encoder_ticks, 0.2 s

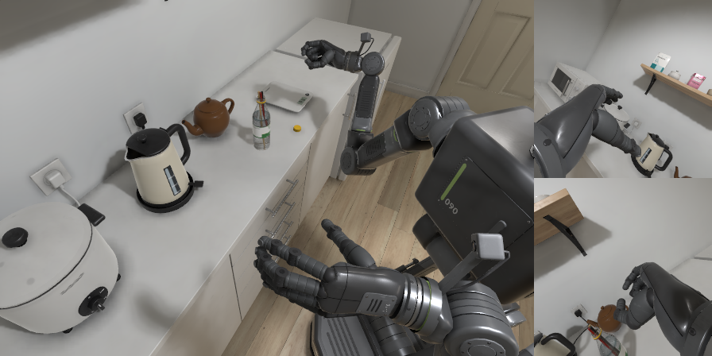R joints 11 26 95 125 53 -85 37, 190 -657 304, 96 -6 -27, 2 -96 26, 9, tips 17 29 107, 18 64 108, 7 43 74, -10 40 66, -21 39 59. L joints 42 13 -18 136 25 -71 83, 442 23 412, 37 -91 -18, -89 -29 -36, 96, tips 15 12 123, 21 -106 124, 4 -106 125, -13 -107 122, -28 -104 102. Torso joints 320. Camera 541 217 766, -17 -65 -74, -97 25 1
2176,2344,3128,3472,2650,1078,2472,9,17,29,107,18,64,108,7,43,74,-10,40,66,-21,39,59,2525,2195,1841,3598,2336,1242,2996,96,15,12,123,21,-106,124,4,-106,125,-13,-107,122,-28,-104,102,320

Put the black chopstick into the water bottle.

2174,2343,3131,3473,2651,1080,2468,9,18,28,107,18,64,108,7,43,73,-10,40,66,-21,40,59,2525,2195,1841,3598,2336,1242,2996,96,15,12,123,21,-106,124,4,-106,125,-13,-107,122,-28,-104,102,320
